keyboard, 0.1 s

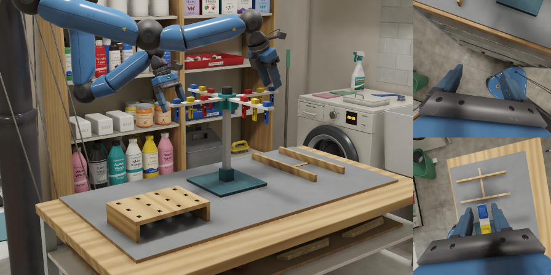R 215 288 1792, 35 90 25, 57 0 -82, 42. L -124 416 2038, 33 92 -21, -71 9 -70, 84. Base. Camera 612, 0 26 97, 100 0 0

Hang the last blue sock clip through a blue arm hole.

R> a3 r8 s8 q2
